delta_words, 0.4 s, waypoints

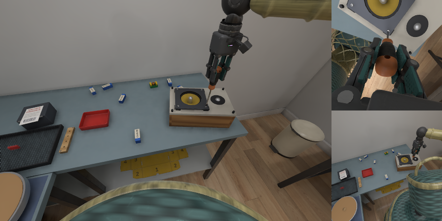R 196 272 461, 0 100 -1, 96 0 27, 31. Base. Head 3 46. Camera 568, 0 72 70, 100 0 0

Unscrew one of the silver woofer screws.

R right 1 up 1 cw 49 tipright 1 close 9 B500500500
